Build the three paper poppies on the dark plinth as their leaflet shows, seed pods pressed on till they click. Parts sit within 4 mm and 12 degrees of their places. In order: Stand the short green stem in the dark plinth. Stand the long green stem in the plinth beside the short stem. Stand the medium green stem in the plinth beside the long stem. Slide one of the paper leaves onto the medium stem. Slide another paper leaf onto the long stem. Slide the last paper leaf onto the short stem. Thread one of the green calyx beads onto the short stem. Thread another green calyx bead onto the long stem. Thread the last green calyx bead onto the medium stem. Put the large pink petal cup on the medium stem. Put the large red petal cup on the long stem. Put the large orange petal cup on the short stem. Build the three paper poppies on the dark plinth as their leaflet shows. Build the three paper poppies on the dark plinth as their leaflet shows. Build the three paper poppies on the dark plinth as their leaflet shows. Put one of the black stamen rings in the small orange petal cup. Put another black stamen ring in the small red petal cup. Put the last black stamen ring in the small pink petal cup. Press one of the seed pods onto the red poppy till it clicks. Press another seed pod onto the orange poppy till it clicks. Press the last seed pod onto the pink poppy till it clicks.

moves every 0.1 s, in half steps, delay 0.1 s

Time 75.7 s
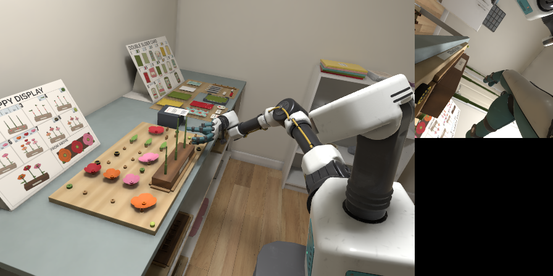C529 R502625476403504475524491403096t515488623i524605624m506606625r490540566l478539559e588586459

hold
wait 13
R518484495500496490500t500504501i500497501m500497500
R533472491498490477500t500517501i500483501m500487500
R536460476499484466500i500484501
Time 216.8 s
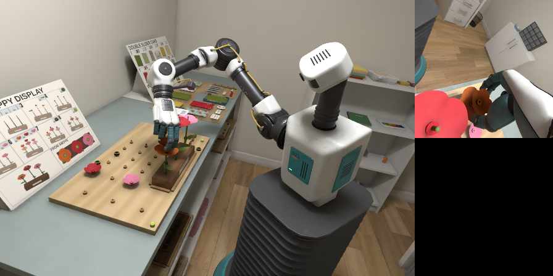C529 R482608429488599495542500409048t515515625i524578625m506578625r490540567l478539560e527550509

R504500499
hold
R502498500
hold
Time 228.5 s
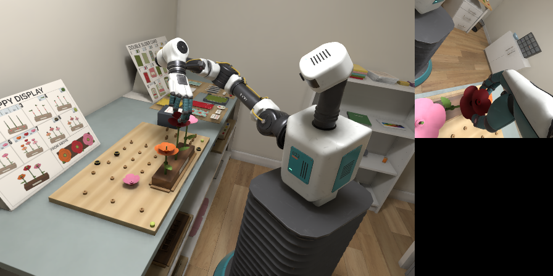C529 R489595452485598490546498411048t515515624i524578625m506578625r490540566l479539560e532576528

hold
hold
hold
Rt500493500i500507500m500507500
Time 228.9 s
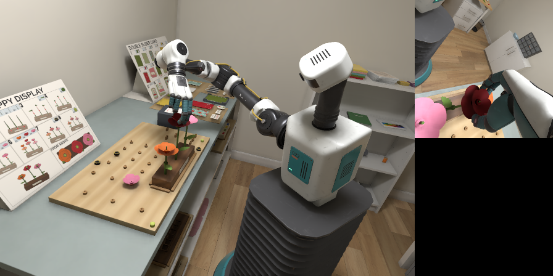C529 R489596452485598490546498411048t515515624i524578625m506578625r490540566l479539560e532578528

Rm500508500
Ri500506500
hold
Rt500499500
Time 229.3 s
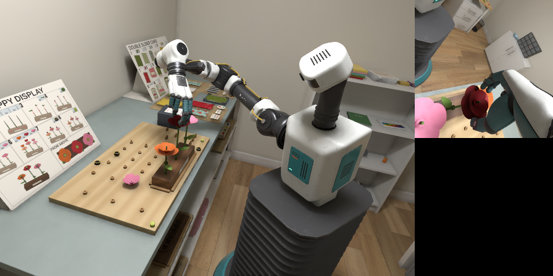C529 R489596452485598490546498411062t515509624i524585625m506586625r490540566l479539560e532578528

hold
R504496499
hold
R506496499
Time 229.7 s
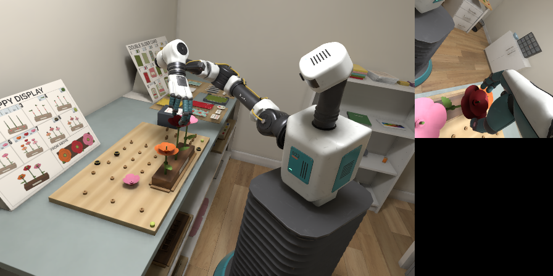C529 R490596452485598490546498411063t515508624i524586625m506586625r490540566l479539560e532578528

R506490499
R504480499
R502462500
R504452499
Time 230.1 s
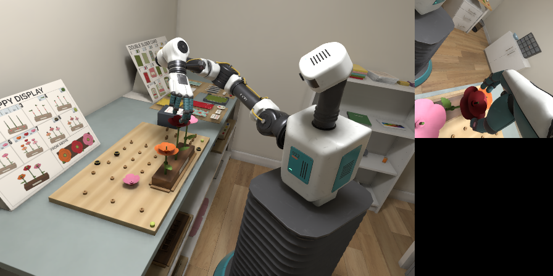C529 R490593453485598490546498411063t515508624i524586625m506586625r490540566l479539560e532576528

R504464499
hold
hold
hold
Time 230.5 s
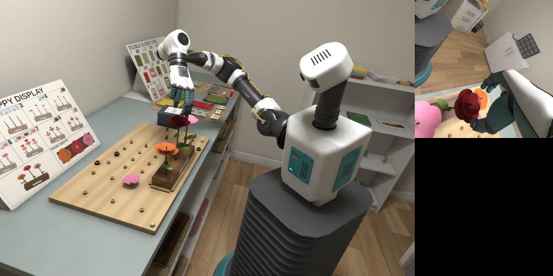C529 R490588453485598490546498411063t515508624i524586625m506586625r490540566l479539560e535568527

R484502484504504501500i500499500m500499500
R459508467512506502500
R434524458520506499500
R418536460526506495500
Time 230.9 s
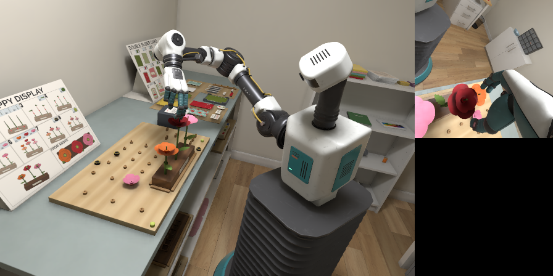C529 R484590449484599496543503410062t515508624i524585625m506585625r490540566l479539560e535560523

R406554462527504490500
R404566460524502487500
R417580455515500488500
R436590446505498491500
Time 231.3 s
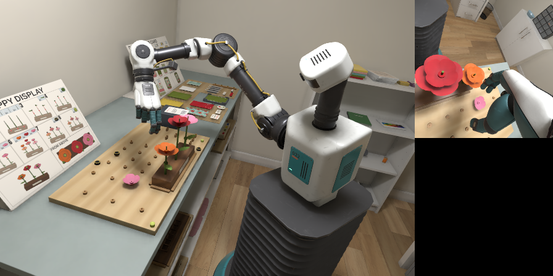C529 R465602441493599514542516411062t515508624i524585625m506585625r490540566l479539560e524545498

R458596441495496495500
R474600439487494496500
R482600444483494496500
R486594453481494496500
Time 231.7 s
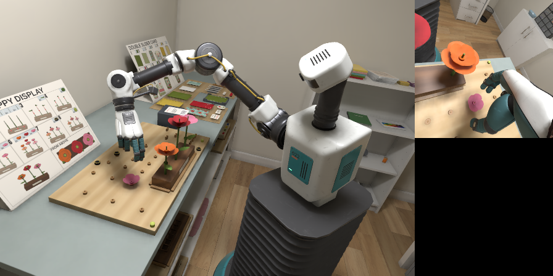C529 R456623429498600510546509412062t515508624i524585625m506585625r490540566l479539560e511551481

R492576469484494498500
R498558484490496499500
R501532494
R502512498498500500500
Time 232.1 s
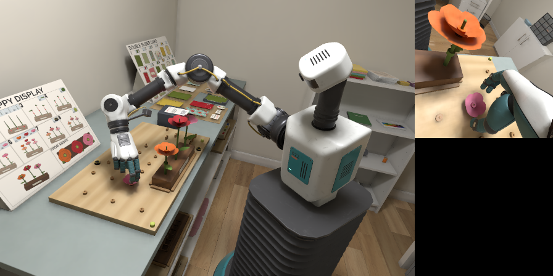C529 R454638423500600501549501413062t515508624i524585625m506585625r490540566l479539560e504559475

R502498500498500500500
hold
R504498499
R504508499
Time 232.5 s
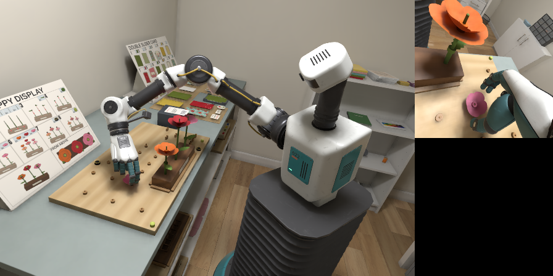C529 R454639423500600500549500413062t515508624i524585625m506585625r490540566l479539560e504560475

R504522501
R504526501
R504520501
hold
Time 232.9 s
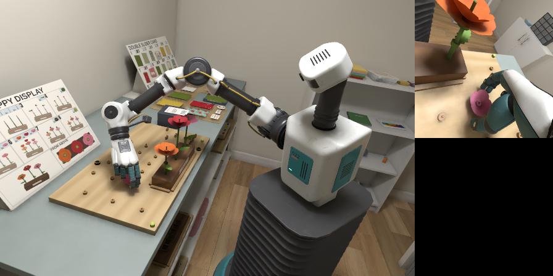C529 R454644423500600500549500413062t515508624i524585625m506585625r490540566l479539560e503562475

R504500499
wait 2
Rt500505500i500495500m500495500
hold
Rt500505500i500495500m500495500
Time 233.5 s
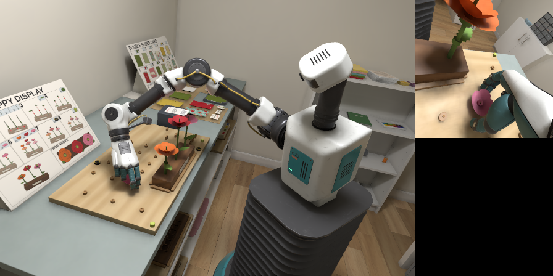C529 R454645423500600500549500413060t515509624i524584625m506584625r490540566l479539560e502562475

Rt500504500i500497500m500497500
Rt500502500m500499500r500500499l500500499
Rm500499500
Rt500502500i500498500m500498500
Rt500501500i500499500m500499500
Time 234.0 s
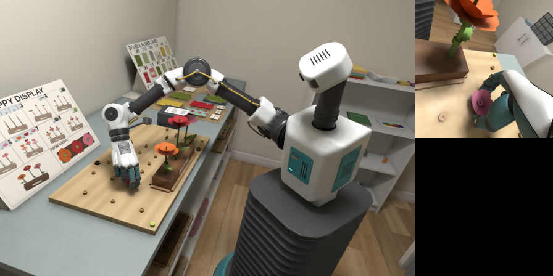C529 R454645423500600500549500413049t515514624i524579626m506579625r490540566l479539559e502562475

Rr500500501l500500501
hold
hold
hold
R502474500
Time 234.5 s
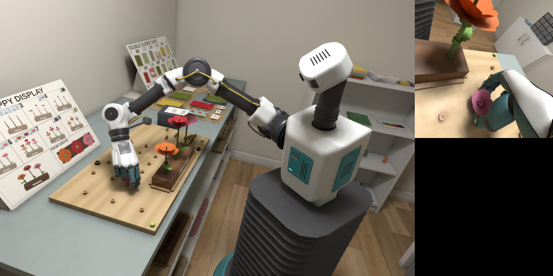C529 R454645423500600500549500413047t515515625i524578626m506578625r490540566l478539560e502562475

R502454502498496502500
R501454508493482507500
R500466518487466512500
R498472531482452515500
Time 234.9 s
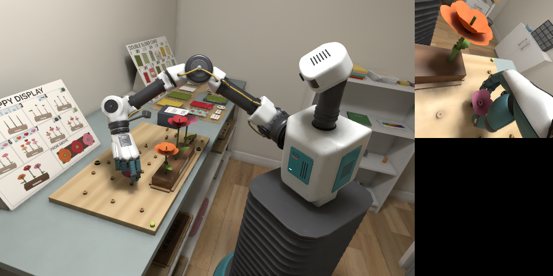C529 R454638424497600497556499417047t515515625i524578626m506578625r490540566l478539560e504560476

R497468539480444517500
R500466546480442519500
R503462550480440519500
R507460552482440517500
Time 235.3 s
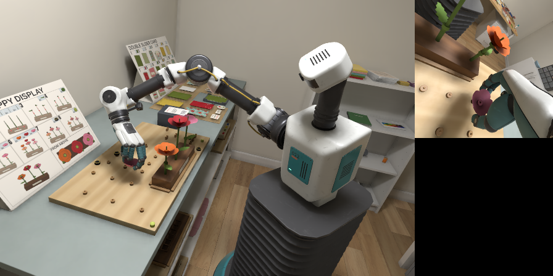C529 R453632432489597479584498446047t515515625i524578626m506578625r490540566l478539560e504561480

R509456553484440516500
R515454552486440516500
R521452552488438516500
R527448549492438515500
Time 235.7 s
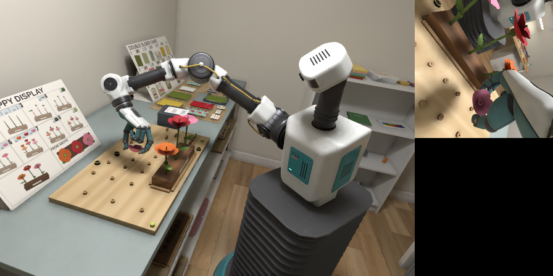C529 R455623443490592463599505487047t515515625i524578626m506578625r490540566l478539560e506560484

R529446549494436515500
R533446548496436515500
R534446546498436514500
R536446546500436514500
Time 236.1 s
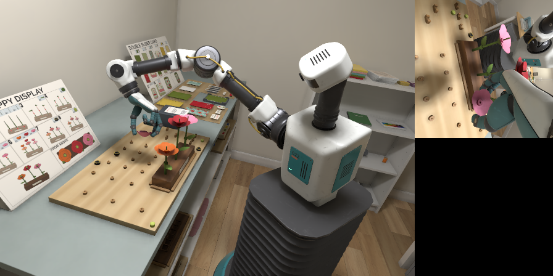C529 R460613453499589455593517531047t515515625i524578626m506578625r490540566l478539560e510555488

R538446545502436514500
R544448543504438516500
R548452542506438517500
R556454541509436519500
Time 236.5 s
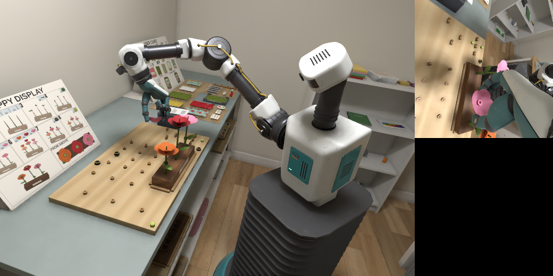C529 R469602462509590458568526569047t515515625i524578626m506578625r490540566l478539560e518547494

R560458538511436519500
R563462534513438519500
R567468531515438518500
R570476525517438518500
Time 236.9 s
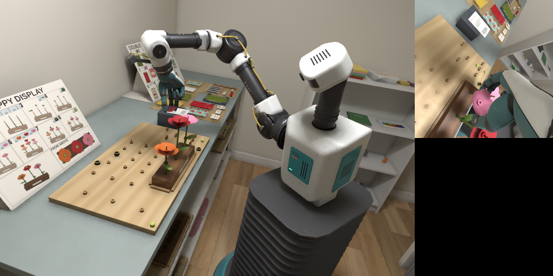C529 R481595471513594469527527593047t515515625i524578626m506578625r490540566l478539560e532541504

R569484521518440518500
R565490516520442517500
R558492510521442519500
R547496506519446520500
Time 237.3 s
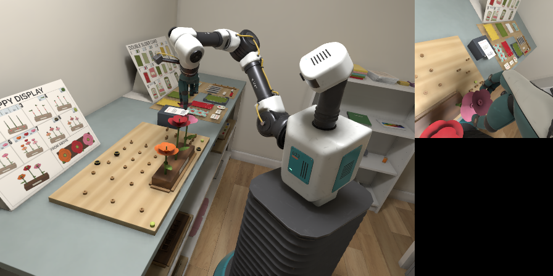C529 R494593476510599487482514597047t515515625i524578626m506578625r490540566l478539560e546541514

R537498503516456516500
R522504501511468511500
R512506500507480507500
R506506497
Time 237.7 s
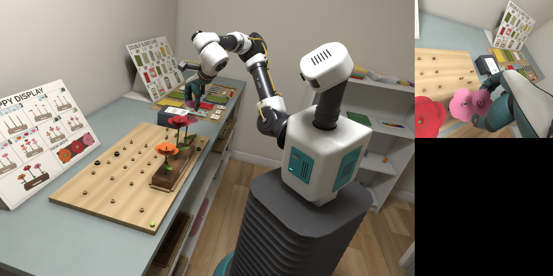C529 R500593477501600499454501589047t515515625i524578626m506578625r490540566l478539560e554543520

R504500497
R504496497500500500500
hold
hold
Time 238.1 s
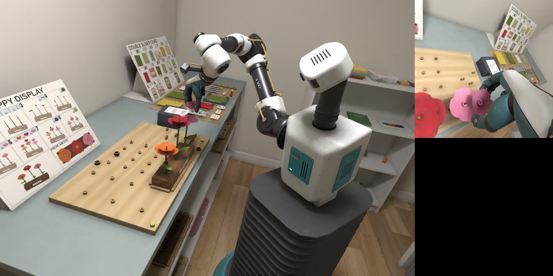C529 R500594477500600500451500587047t515515625i524578626m506578625r490540566l478539560e555544522

R489516493497508496500
R478532489497516494500
R482532488497512496500
R495518493
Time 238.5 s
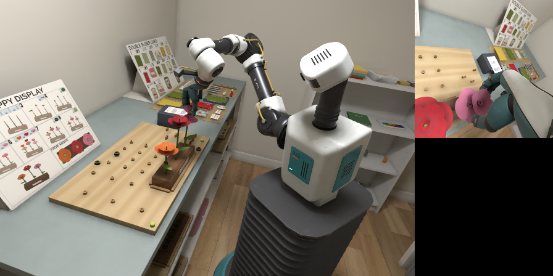C529 R497599476503600499458503591047t515515625i524578626m506578625r490540566l478539560e551544520

R504508497
R504504499
R502502500
R502504498
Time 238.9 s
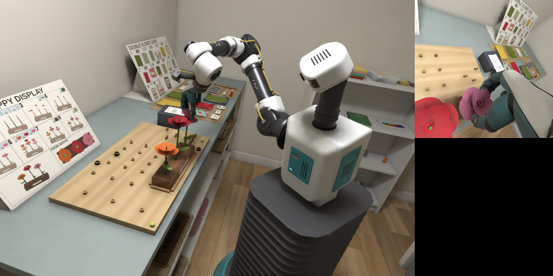C529 R497601476502600498458503591047t515515625i524578626m506578625r490540566l478539560e548545520

hold
hold
hold
hold
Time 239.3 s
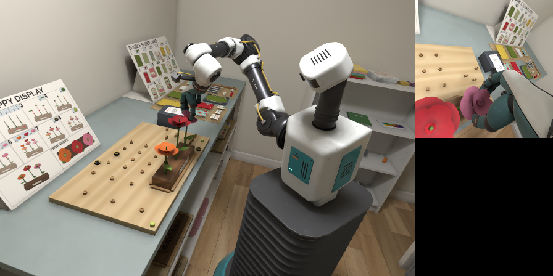C529 R497602475503600498458503591047t515515625i524578626m506578625r490540566l478539560e548546520

R504500499
R502504498
hold
hold
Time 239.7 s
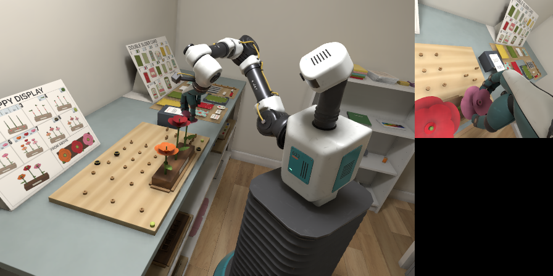C529 R497603475502600498458503591047t515515625i524578626m506578625r490540566l478539560e547547520

R504496499
hold
hold
Rt500499500i500502500m500501500
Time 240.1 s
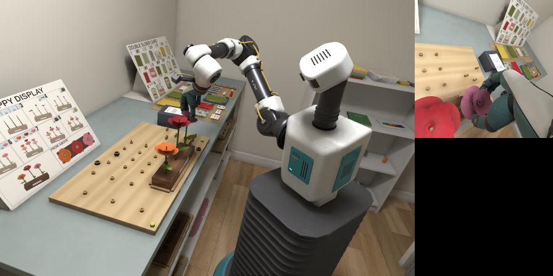C529 R497603476502600498458503591047t515515625i524578626m506578625r490540566l478539560e547547521

Rt500492500i500508500m500508500
hold
hold
Rt500498500
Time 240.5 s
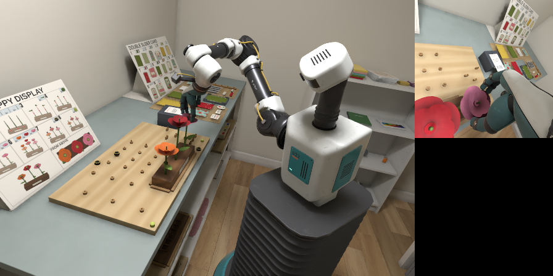C529 R497603476502600498458503591061t515509625i524585626m506585625r490540566l478539560e547547521

hold
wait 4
R502496500
R502494500
R502488500
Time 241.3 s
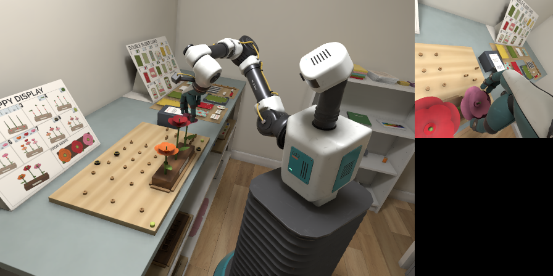C529 R497603476502600498458503591063t515507625i524585626m506586625r490540566l478539560e547547521

R504472499
R504456499
R504458499
hold
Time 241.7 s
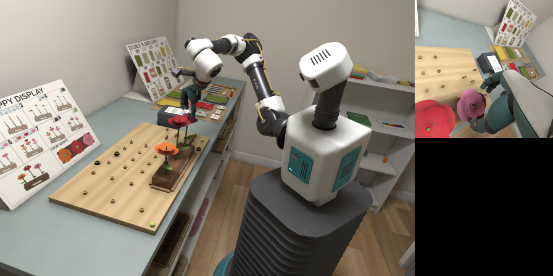C529 R497597476502600498458503591063t515507625i524585626m506586625r490540566l478539560e550544519

hold
R502498498
hold
Rt500501500i500499500m500499500
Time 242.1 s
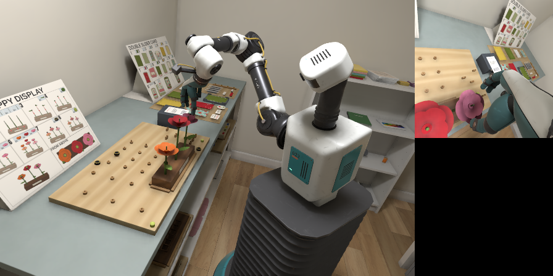C529 R497596476502600498458503591063t515507625i524585626m506586625r490540566l478539560e551543519

R496492503498510502500t500512500i500488500m500488500
R487488510495526507500
R475486511493544511500t500511500i500488500m500488500
R467488510492556513500t500510500m500495500
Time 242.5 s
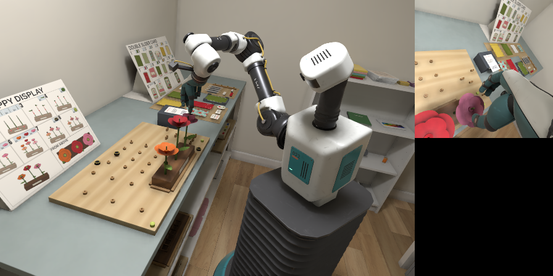C529 R495595477499600495469504595042t515518625i524575626m506575625r490540566l478539560e551542518

R460492505490562515500t500504500i500494500m500495500
R458500500490562515500t500504500m500496500
R457508492488562516500t500503499i500497499m500498499r500500499l501500499
R456512486488562514500t500511497i499494498m500495498r500500497l501501498
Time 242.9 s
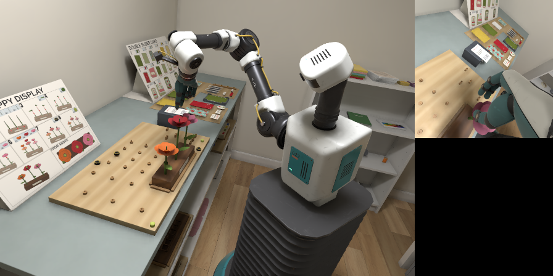C529 R485595478486599492512510599029t515524625i524568626m506569625r490540566l478539560e545540513

R455516484488562514500t500504499i500498500m500498500r500500499l500500499
R455520482486562514500t500507499i500497500m500496500r500500498l500500498
R453524480484562514500t501509498i500496499m500496499r500500497l500500497
R453526480483562512500t500495502i500503501m500502501r500500502l500500501
